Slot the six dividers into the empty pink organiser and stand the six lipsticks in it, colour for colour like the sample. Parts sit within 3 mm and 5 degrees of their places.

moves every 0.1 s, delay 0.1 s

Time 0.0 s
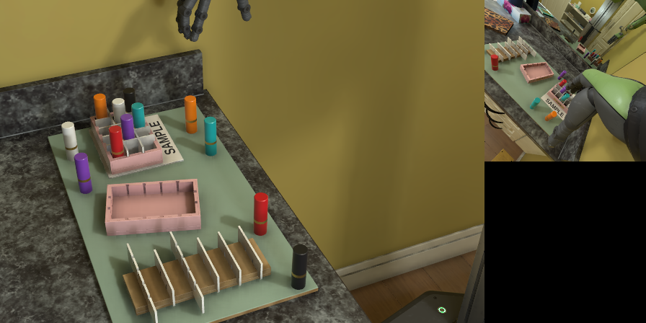C538 R492647538500600500421500439096t515488623i521606624m504606625r487607622e543541584

hold
Rm500498500
Ri498500500m500481499r500489501
Ri496500500m500456485r500458494
Ri495500500m502444462r502436467
Rm502458456r503448447
Ri498500500m502481468r502476456
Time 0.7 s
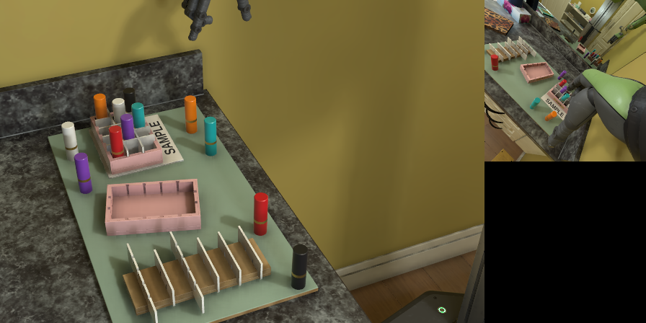C538 R492647538500600500421500439076t515488623i517605624m505553600r488551604e543541584

Rr501496478
Rm500499493r500499493
Rt500501500i499499500m500500495r500500495
Rt500509501i499491501r500501496
Rt500513501i500489501
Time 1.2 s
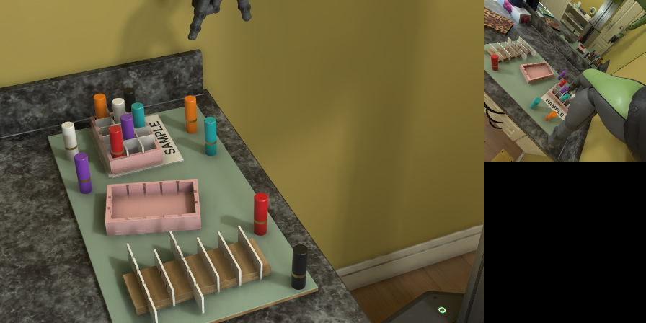C538 R492647538500600500421500439070t515489623i515604624m506543575r490539567e543541584

Rt500515501i500485501
Rt500513500i500487500
Rt500513500i500487500
Rt500514500i500488500
Rt500513500i500488500
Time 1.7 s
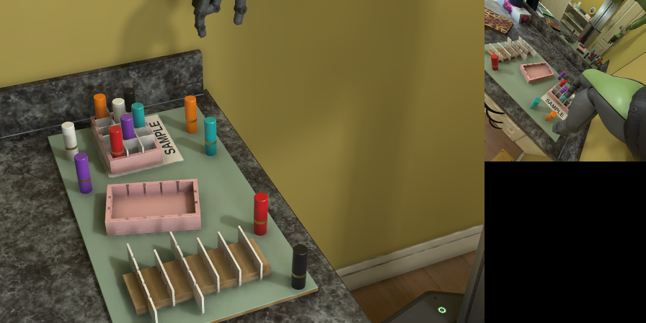C538 R492647538500600500421500439038t515510624i515583625m506544574r490540566e543541584

Rt500510500i500488500
Rt500509500i500488500
Rt500508500i500489500
Rt500509500i500495500
Rt500503500i500496500
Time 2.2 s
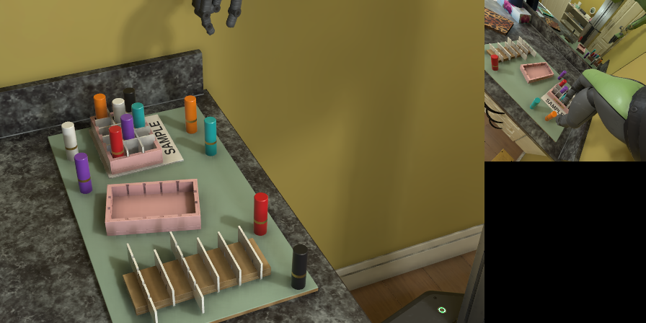C538 R492647538500600500421500439014t515525624i515565626m506543574r490540566e543541584

Rt500504500
Rt500502499i500496499
Rt501512497i502488496m500500498r500500498
Rt500503499i500496499m501500500r500500499
Rt500508498i501492498m500500498r500500498
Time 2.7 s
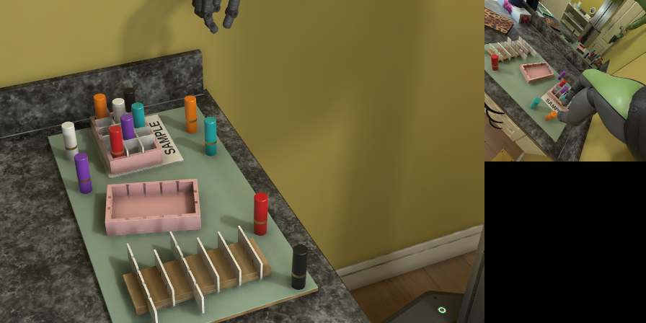C538 R492647538500600500421500439001t516534623i516557623m506543573r490540565e543541584

Rt501511496i502490496m500500497r500500497
Rt500498501i500503501m500500501r500500501
Rt499492503i498510503m500500502
Rt499492503r500500503
Rm500500501 B496500506
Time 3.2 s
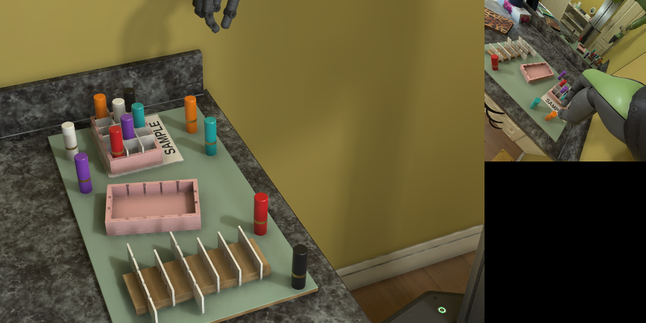C538 R492647538500600500421500439002t515534624i516559625m506543574r490540565e543541584

B486500521
R501499500 B475499539
R503498500 B469499550
R503498500 B469499549
B476499537
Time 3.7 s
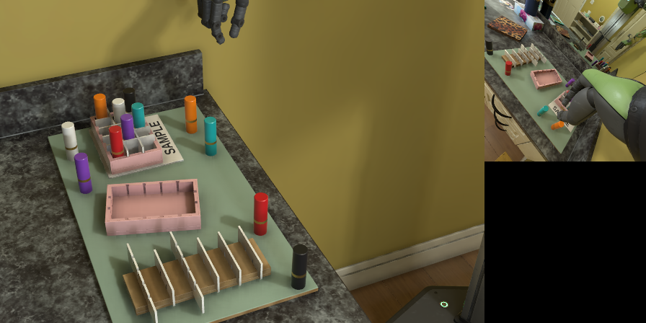C538 R496647527500600500429500430006t515531625i515562625m507543574r490540566e541541581

B489500519
R497502499 B505500508
B521500511
B536500521
B547501529
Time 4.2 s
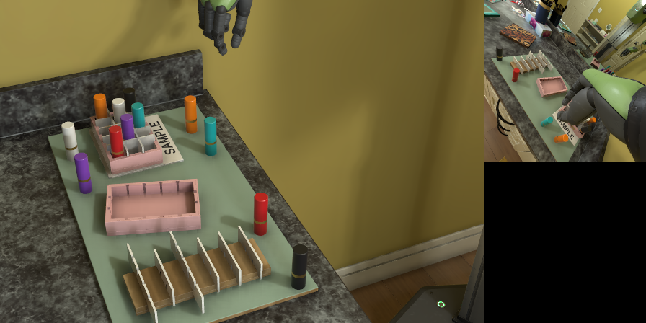C538 R494647516500600499434499425006t515531625i515562625m507543574r490540566e537541574

B553501534
B553501534
B548501531
B537501525
B522500514
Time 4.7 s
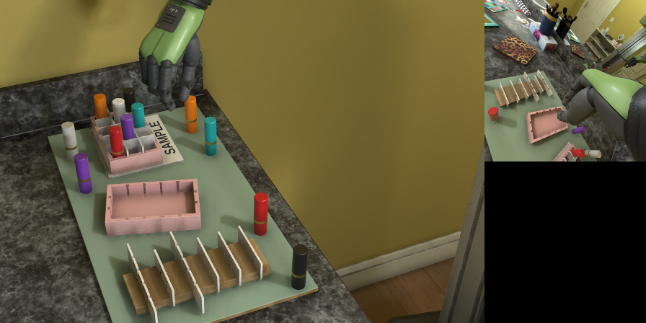C538 R476647475500600500444500417006t515531625i515562625m507543574r490540566e512541539

hold
R503498505
hold
hold
hold
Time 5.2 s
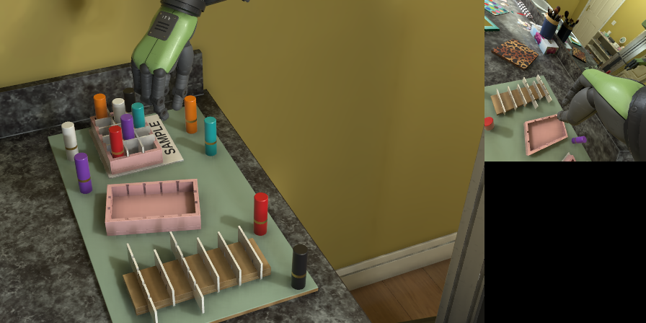C538 R475647472500600500445500416006t515531625i515562625m507543574r490540566e508541531

hold
hold
hold
R498500499496505503500
R495502495492510505500
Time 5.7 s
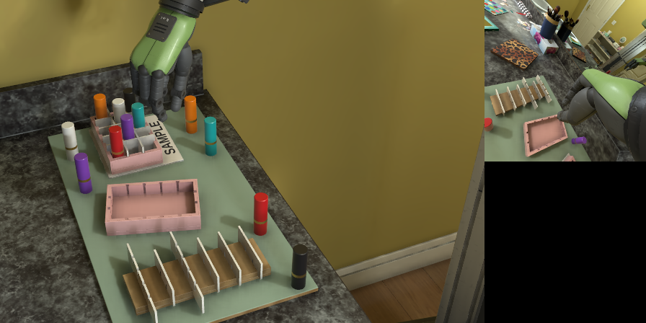C538 R474647471499600499444499417006t515531625i515562625m507543574r490540566e508541532

R495503491490513505500
R495504489490513504500
R495504486491514504500
R494506482492514505500
R493507478493515504500
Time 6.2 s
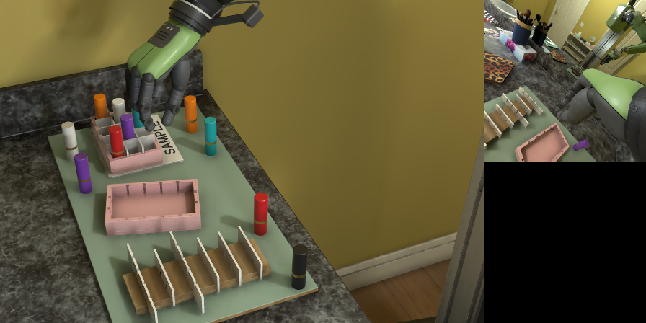C538 R471649465489598484427481435006t515531625i515562625m507543574r490540566e520560541

R492509474494516503500
R492511468496516502500
R492512462498516500500
R493513458502515497500
R494514458506513494500
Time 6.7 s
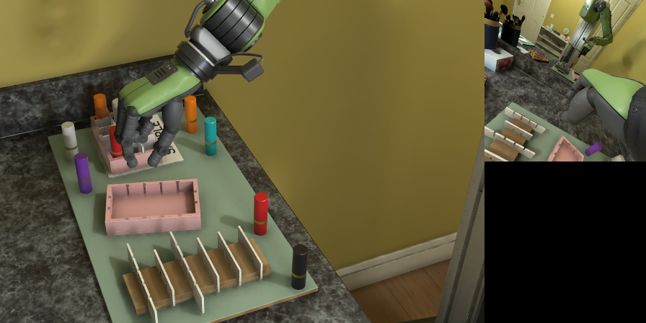C538 R467654448480596481411474461006t515531625i515562625m507543574r490540566e535590530

R496516463508510492500
R498518471509506491500
R500517484507503493500
R500514495504501496500
R500508500
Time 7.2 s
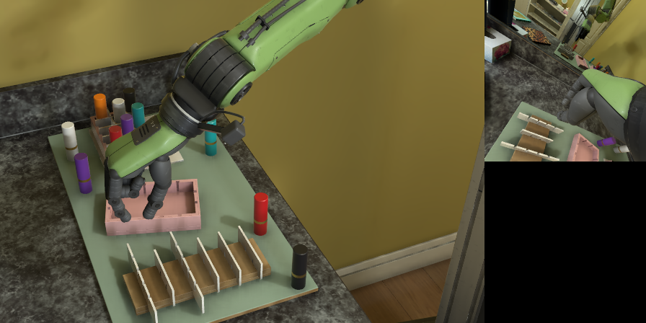C538 R466664433492600497405491471006t515531625i515562625m507543574r490540566e539606501

hold
R500500500500500500500
R500500500
hold
R500504500e500505501
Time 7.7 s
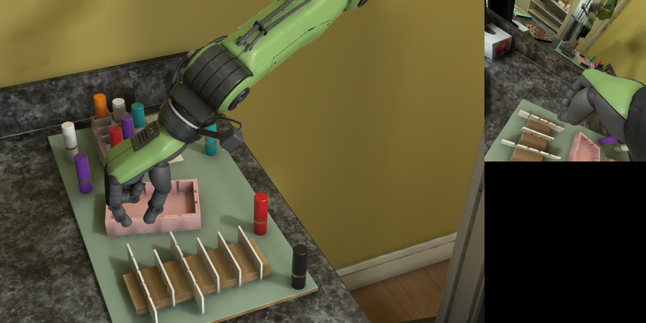C538 R466666433493600498405492471006t515531625i515562625m507543574r490540566e539606499

R500512500e500513501
R500520500e500519500
R500525500e501521499
R501525499e501521499
R501523499e500521499
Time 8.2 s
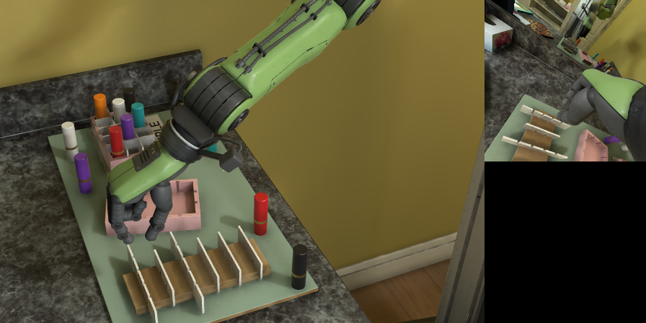C538 R466675433493600498405493471006t515531625i515562625m507543574r490540566e539614499

R500521500e500521500
R500518500e499521501
R500511500e499517502
hold
hold
